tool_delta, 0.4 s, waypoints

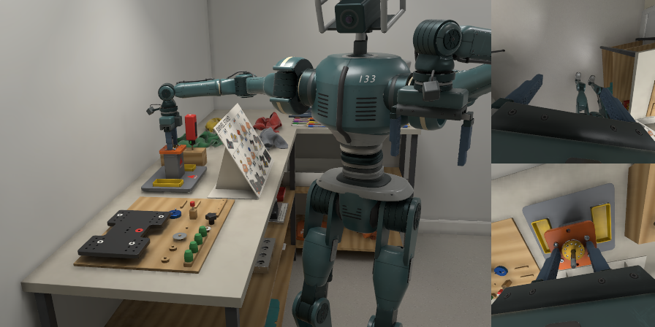R -310 518 1798, 0 100 0, 17 0 98, 50. L 325 281 846, 0 100 0, -81 0 58, 110. Base. Camera 673, -1 32 95, 100 4 0

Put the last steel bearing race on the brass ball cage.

R498498460500500500506 L500500500 B500500500
